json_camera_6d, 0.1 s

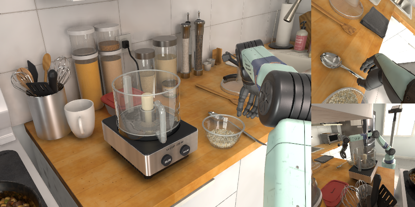R 310 33 976, -26 91 31, 78 1 62, 25, tips 15 27 125, 21 66 125, 4 67 125, -12 67 121, -27 69 109. Camera 555, -4 -89 -45
{"arm": {"position": [0.310, 0.033, 0.976], "rotation": [-0.564, -0.408, 0.718, 0.783, 0.014, 0.622], "gripper": 0.025, "thumb": [0.015, 0.027, 0.125], "index": [0.021, 0.066, 0.125], "middle": [0.004, 0.067, 0.125], "ring": [-0.012, 0.067, 0.121], "little": [-0.027, 0.069, 0.109]}}

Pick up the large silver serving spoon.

{"arm": {"position": [0.310, 0.049, 0.981], "rotation": [-0.563, -0.408, 0.719, 0.783, 0.015, 0.622], "gripper": 0.019, "thumb": [0.015, 0.029, 0.125], "index": [0.021, 0.065, 0.125], "middle": [0.004, 0.066, 0.125], "ring": [-0.012, 0.065, 0.121], "little": [-0.027, 0.067, 0.109]}}
